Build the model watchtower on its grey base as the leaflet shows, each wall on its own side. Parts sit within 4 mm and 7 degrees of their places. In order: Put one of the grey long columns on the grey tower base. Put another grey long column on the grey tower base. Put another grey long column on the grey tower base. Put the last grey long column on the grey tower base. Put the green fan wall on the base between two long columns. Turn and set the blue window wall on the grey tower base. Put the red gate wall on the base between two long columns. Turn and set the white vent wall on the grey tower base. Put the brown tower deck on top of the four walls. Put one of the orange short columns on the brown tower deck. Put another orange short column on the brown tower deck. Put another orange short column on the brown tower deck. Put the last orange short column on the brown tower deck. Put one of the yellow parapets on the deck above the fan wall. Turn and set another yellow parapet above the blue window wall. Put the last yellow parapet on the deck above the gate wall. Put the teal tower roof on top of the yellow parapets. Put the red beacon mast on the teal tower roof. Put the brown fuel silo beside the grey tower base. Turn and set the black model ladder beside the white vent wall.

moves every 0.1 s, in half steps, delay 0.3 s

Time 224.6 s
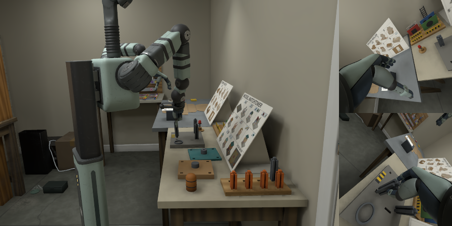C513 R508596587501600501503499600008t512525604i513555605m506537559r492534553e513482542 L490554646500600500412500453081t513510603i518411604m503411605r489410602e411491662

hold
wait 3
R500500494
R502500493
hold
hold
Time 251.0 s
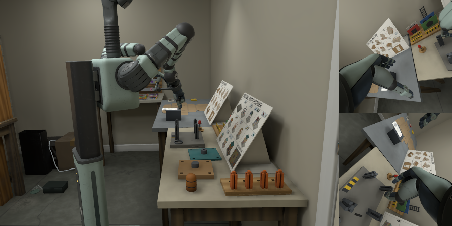C513 R517574600519598489529505595018t513518605i513561605m506537562r492533555e519480533 L490553646500600500412500453081t513510603i518411604m503411605r489410602e411491662

R539490417506534506500
R541490416507534507500e518496427
R541490416508536506500e517500425
R541490416507536504500e510500427
R539490417507534504500e505502422
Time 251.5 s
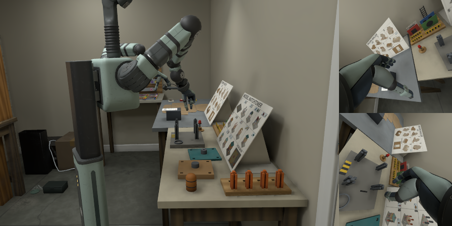C513 R528571577509599491559502581018t513518605i513561605m506537562r492533555e524476514 L490553646500600499412500453081t513510603i518411604m503411605r489410602e410491662

R537490420507534504500e503506419
R534490423507532504500e500508422
R532494430507530504500
R525504448506522503500
R513512468503514503500
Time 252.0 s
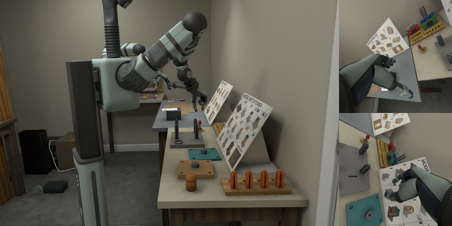C513 R539569556502600497582500557018t513518605i513561605m506537562r492533555e525477492 L490553646500600500412500453081t513510603i518411604m503411605r489410602e410491662

R504508485
hold
hold
hold
hold
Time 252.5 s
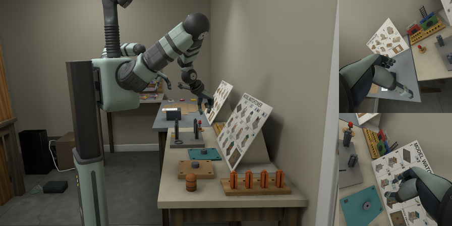C513 R542571548500600500588501547018t513518605i513561605m506537562r492533555e526480484 L490553646500600500412500453081t513510603i518411604m503411605r489410602e411491662

hold
hold
R499500501
hold
hold
hold
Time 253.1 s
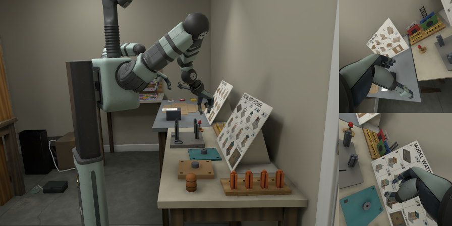C513 R542571548500600499588500547018t513518605i513561605m506537562r492533555e526480484 L490553646500600500412500453081t513510603i518411604m503411605r489410602e410491662

B500501499
B500505494
B500513483
B501522470
B502531458
B503539449
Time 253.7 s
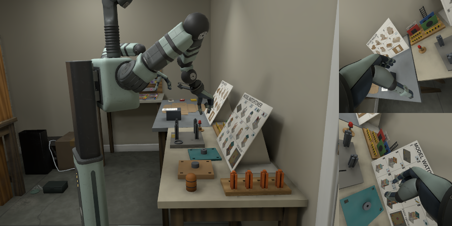C513 R542571548500600500588500547018t513518605i513561605m506537562r492533555e525480485 L490553645500600500412500453081t513510603i518411604m503411605r489410602e411491663

B503545440
B504550433
B504554428
B505556425
B505556424
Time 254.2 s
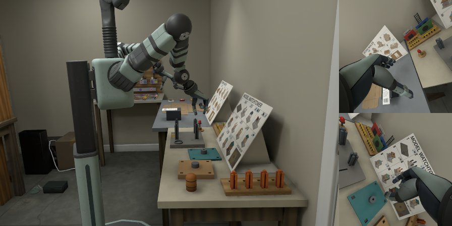C513 R535571545500600500595500532018t513518605i513561605m506537562r492533555e508480486 L500553650500600500405500469081t513510603i518411604m503411605r489410602e425491680

B505555425
B504553428
B504549434
B503544441
B502538450
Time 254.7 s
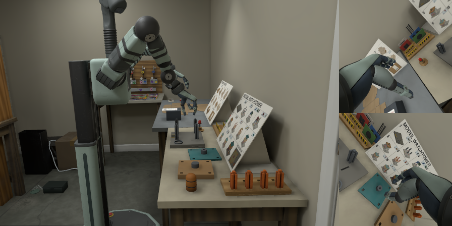C513 R521571544500600500600500501018t513518605i513561605m506537562r492533555e474480496 L520554654500600500400500499081t513510603i518411604m503411605r489410602e461491707

B502530460
B501521471
B500511484
hold
hold
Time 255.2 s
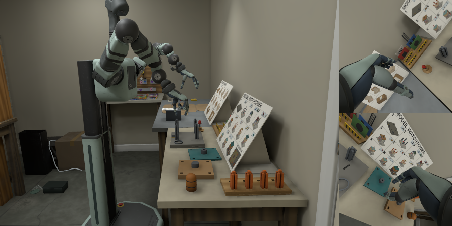C513 R512571545500600499598500482018t513518605i513561605m506537562r492533555e460480505 L532554654500600499402500518081t513510603i518411604m503411605r489410602e480491715

hold
hold
hold
hold
R497498500
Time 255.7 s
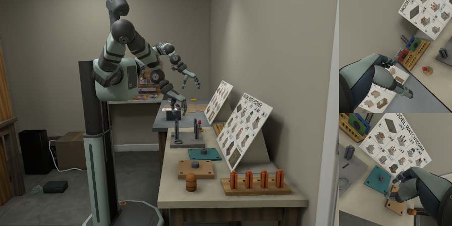C513 R511571544500600500598500480018t513518605i513561605m506537562r492533555e457480507 L534553652500600500402500521081t513510603i518411604m503411605r489410602e484491716

hold
hold
hold
hold
Li499500500m500511500r500504501
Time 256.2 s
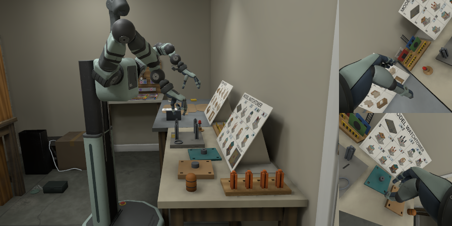C513 R511571545500600500598500480018t513518605i513561605m506537562r492533555e457480507 L534553653500600500402500521081t513510603i518411604m503411605r489410602e483491717

Li497500500m500533492r500524499
Li496500500m501547473r501550481
Li496500500m502538461r502549460
Lm502518467r503527457
hold
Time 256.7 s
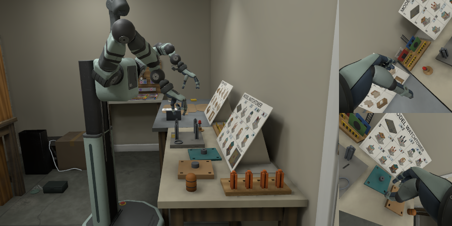C513 R511571545500600500598500480018t513518605i513561605m506537562r492533555e457480507 L534553653500600500402500521070t513510603i515411604m504445595r489439599e484491717

Lr500500490
Lr500500497
Ri500501500
Rt500495500i501507501m499500506
Rt500485501i500516501m498508525
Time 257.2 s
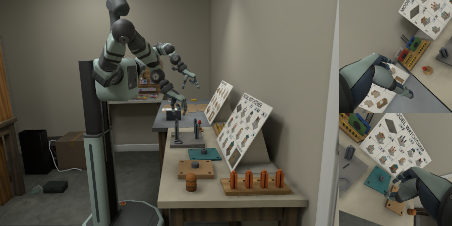C513 R511571545500600500598500480018t513518605i513561605m506537562r492533555e457480507 L534553653500600500402500521061t513511603i513411604m506463563r492466556e484491717

Rt500477500i503522500m499531539
Rt500477498i506518498m500550533
Ri506512497m501539517
Rm502522502
Rm501510499
hold
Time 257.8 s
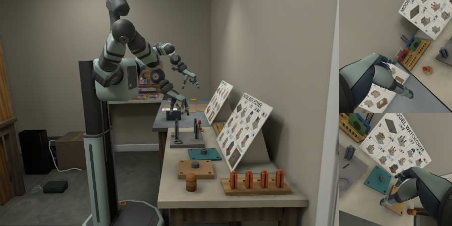C513 R511571545500600500598500480066t513496605i516584606m504565602r492533555e457480507 L534553653500600500402500521061t513511603i513411604m506463563r492466556e484491717

R500500494m500503500 L503498494
R503500477500498500500 L516500485500498500500
R509508458500496500500t500502501i501499500m500496501 L533508471500496500500t500497501i500507502
R517530437501494499500t500506501i501496500m500492500 L549526453500496500500t500494501i500510501
R522550423501494499500t500509501i500493499m500490500 L562544443500494500500t500491501i500512501
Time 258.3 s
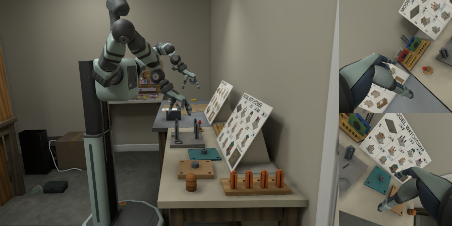C513 R511571544500600500598500480081t513489603i519585606m505589605r492533555e456481505 L535553652500600500402500520061t513511603i513411604m506463563r492466556e485490715

R522560417500494500500t500511501i500494499m500489500 L567556440500492500500t500490501i500511500
R522560417500492500500t500509500m500489500 L567558440499494499500t500490500i500510500
R520560417500492497500t500506499i500495499m500489500 L566558442500494497500t500489500i500511500
R520560417500492497500t500505499i500497500m500495500 L566558444500494497500t500490500i500511500e559536417
R521560418499492499500t500503500i500496500m500496500 L566560444499494499500t500490500i500511500e554544420
